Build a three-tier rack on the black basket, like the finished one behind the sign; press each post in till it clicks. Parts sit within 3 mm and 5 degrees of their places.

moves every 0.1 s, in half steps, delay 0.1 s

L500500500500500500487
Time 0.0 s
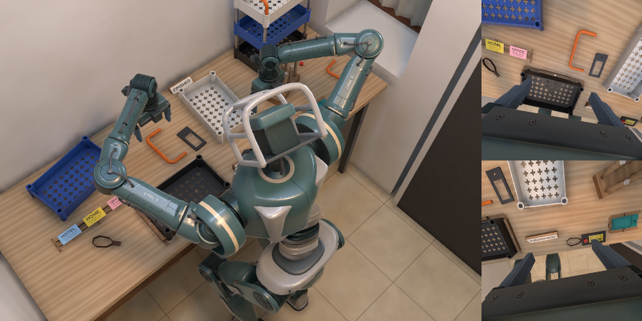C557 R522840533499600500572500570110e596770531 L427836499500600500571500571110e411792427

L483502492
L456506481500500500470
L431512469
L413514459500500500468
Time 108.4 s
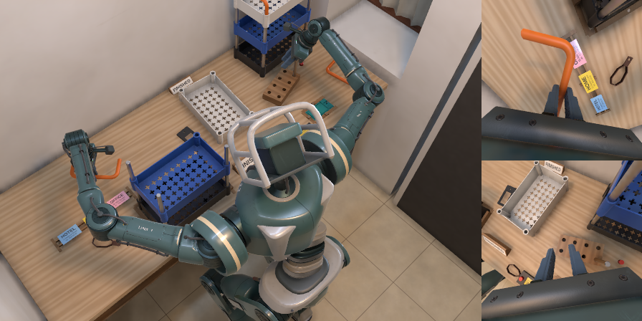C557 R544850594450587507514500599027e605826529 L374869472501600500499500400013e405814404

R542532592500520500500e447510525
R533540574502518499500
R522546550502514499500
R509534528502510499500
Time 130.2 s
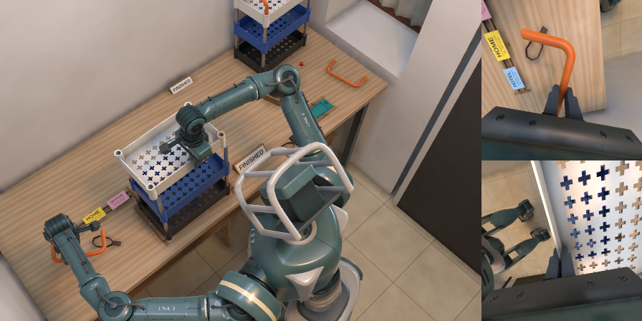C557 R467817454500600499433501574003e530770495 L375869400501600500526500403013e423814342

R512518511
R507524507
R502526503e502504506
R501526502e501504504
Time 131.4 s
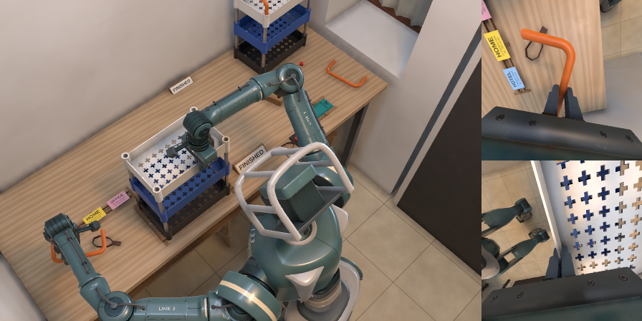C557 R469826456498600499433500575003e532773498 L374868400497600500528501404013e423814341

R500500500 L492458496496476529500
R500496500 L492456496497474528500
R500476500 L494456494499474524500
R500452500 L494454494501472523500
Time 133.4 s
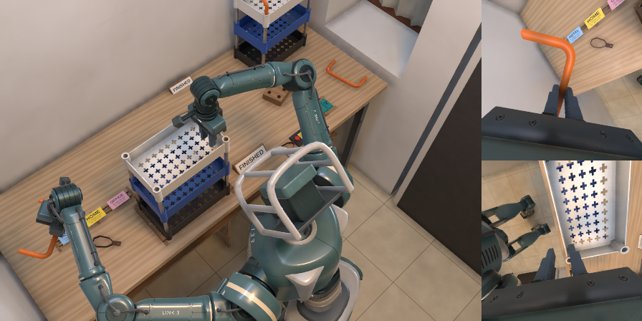C557 R476799462499600498433501574027e540766496 L372816398463593503593537496013e426794336

L507452514528478488500
L508454519530478487500
L510454522530480487500
L512454526529484486500
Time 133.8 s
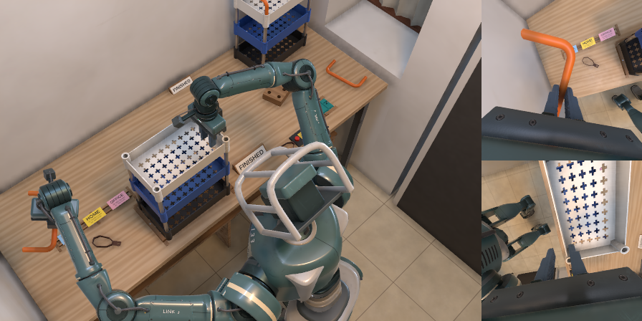C557 R476799462499600498433501574027e540766496 L374806402470594518595526518013e427792338

L514454529531486484500
L516456531529486483500
L518460534530486480500
L522462536530488480500
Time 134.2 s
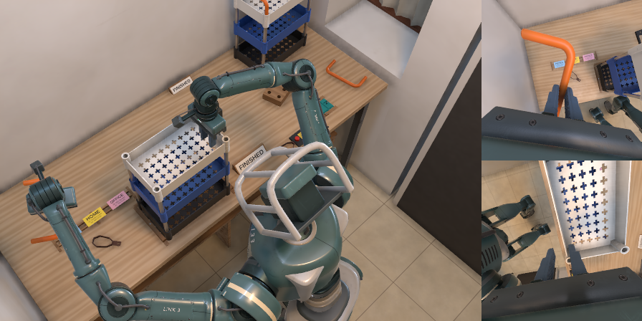C557 R476799462499600498433501574027e540766496 L377797408480591536594508533013e427790341

L524464539530492480500
L526466543529494478500e503496508
L529470543529494476500
L530470542529496476500
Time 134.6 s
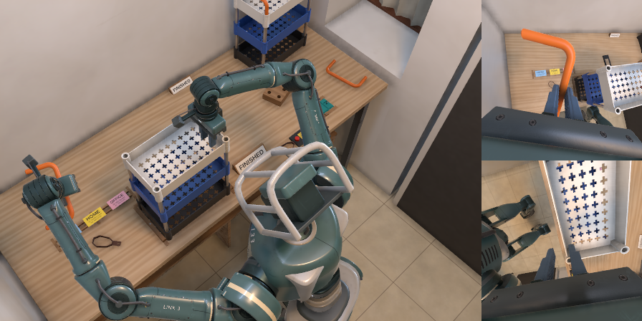C557 R476799462499600498433501574027e540766496 L383789418492583555591484537013e427789343

L532474541529498476500
L536478543527498475500
L538480542524500472500
L539484541523504470500
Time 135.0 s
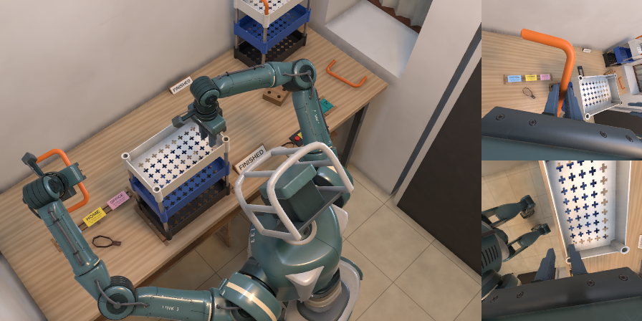C557 R476799462499600498433501574027e540766496 L391784427506570571585460533013e426793345

L541486540523504470500
L543488539522504468500
L542492534519506468500e494526502
L543494532518508469500
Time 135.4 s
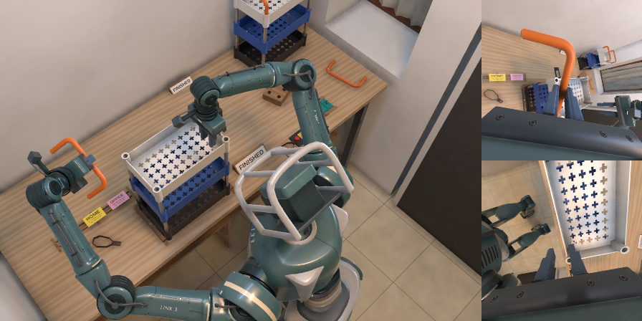C557 R476799462499600498433501574027e540765496 L400782435524554581574436521013e425798346

L543496529517510467500
L545498528514510467500
L545502525511512466500
L545502521510514465500
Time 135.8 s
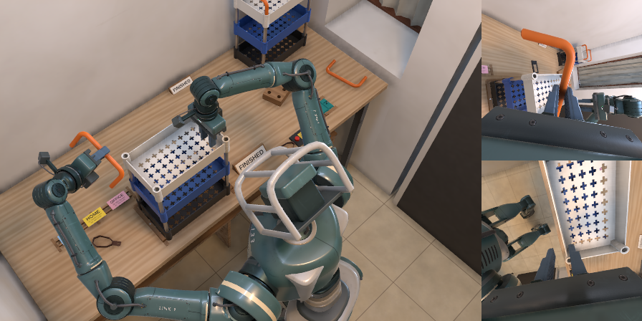C557 R476799462499600498433501574027e540765496 L410781442541537583557418509013e423806348

L543506517507514464500
L540508517506514465500
L539512512504514466500
L537514509501516466500
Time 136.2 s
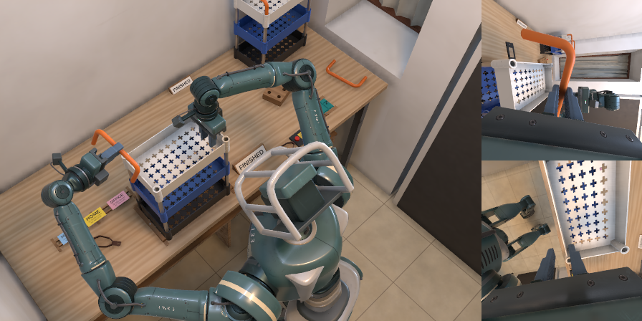C557 R476799462499600498433501574027e540765496 L419783445558520579533406500013e423814351

L532520505499518467500e501534512
L528522503499518467500e503542515
L520526501497518466500e506548520
L514526500494518470500e509546525
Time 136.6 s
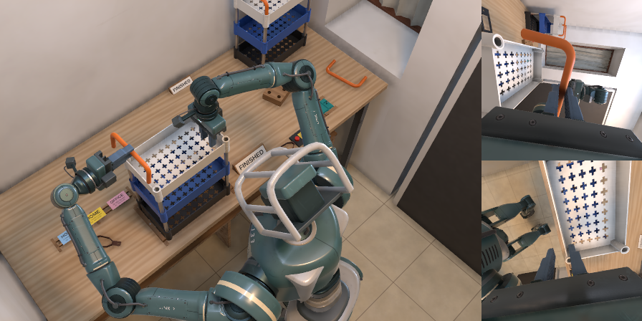C557 R476798462499600498433501574027e540766496 L425788446571504570508400498013e424823354

L506522498496510483500e508536519
L502514499e506522508
L500508500500500500500
hold
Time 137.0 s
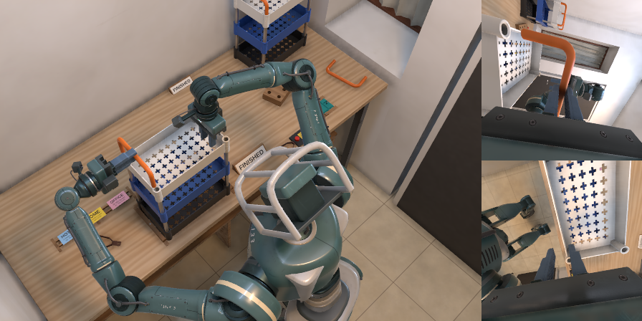C557 R476799462499600498433501574027e540765496 L426791446574500567500400500013e425829357

hold
hold
L503510501500498500500
L507522503500496500500
L506530501500496500500
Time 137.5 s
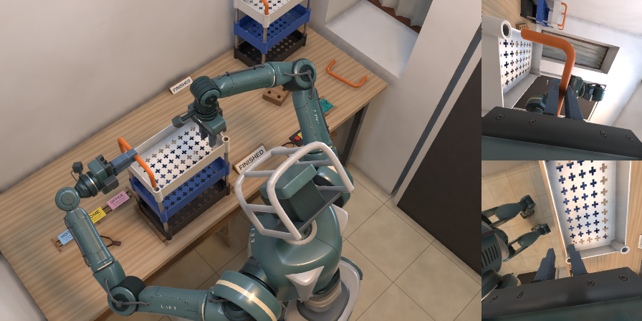C557 R476799462499600498433501574027e540765496 L426793446573500568500400500013e425831356

L502530499
L498530501
L499528503
L499530503
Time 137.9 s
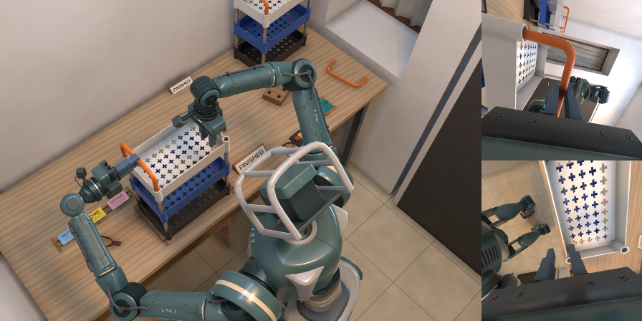C557 R476799462499600498433501574027e540765496 L427799446573500569500400500013e426835355

L500528500
L500516500
L501508502
hold
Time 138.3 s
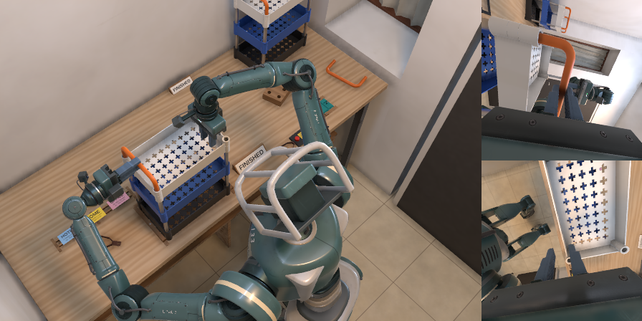C557 R476799462499600498433501574027e540765496 L427803446572499569499400500013e426837354

hold
L501504502
L499502503498500501514
hold
L500500500
hold
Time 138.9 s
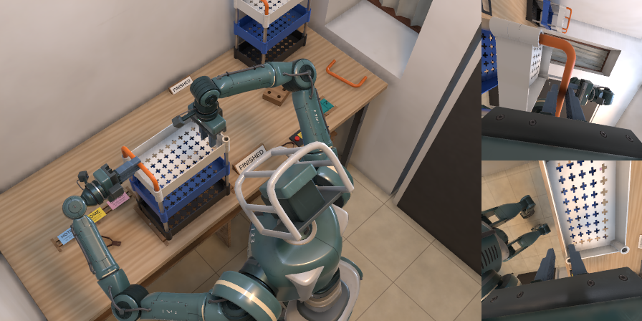C557 R476799462499600498433501574027e540765496 L426803447572500569500400500021e426837354

L497498495
L479502480499500503500
L465506461498500504500
L472522440491498508500
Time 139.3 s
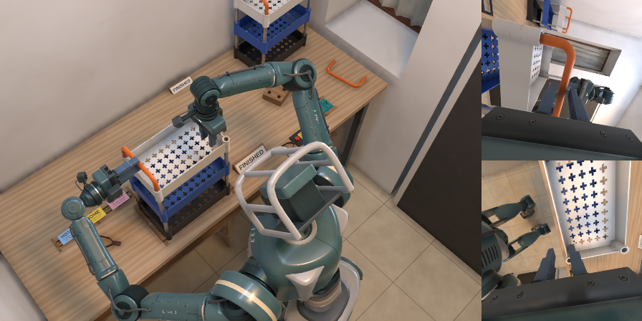C557 R476799462499600498433501574027e540765496 L424803444572501569501400501027e425836352

L491542425487496513500e497504423
L513558419484496516500
L528566419482496517500
L536568421482498519500
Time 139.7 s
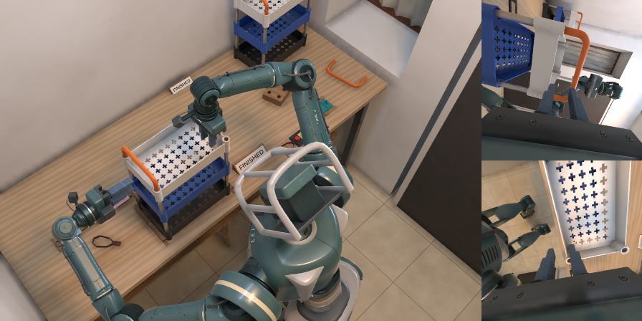C557 R476799462499600498433501574027e540766496 L422811430570513570509401509027e426837338

L538570420482498519500
L538568420482498517500
L538568420482498517500
L538570420482496517500e544476401
